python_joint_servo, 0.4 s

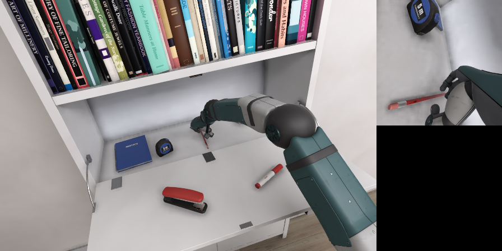R joints 81 44 69 23 -36, 170 -731 2, -32 -26 -91, 61 -80 1, 21, tips 17 22 106, 17 72 108, 6 43 74. Torso joints 496. Camera 379 73 578, -15 -84 -53, -96 25 -13
arm.servo_j([1.411, 0.770, 1.209, 0.396, -0.630])
arm.gripper.move(0.021)
arm.move_thumb(0.017, 0.022, 0.106)
arm.move_index(0.017, 0.072, 0.108)
arm.move_middle(0.006, 0.043, 0.074)
torso.move(0.496)

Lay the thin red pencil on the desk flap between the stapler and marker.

arm.servo_j([1.408, 0.794, 1.227, 0.354, -0.628])
arm.gripper.move(0.022)
arm.move_thumb(0.017, 0.021, 0.106)
arm.move_middle(0.006, 0.044, 0.074)
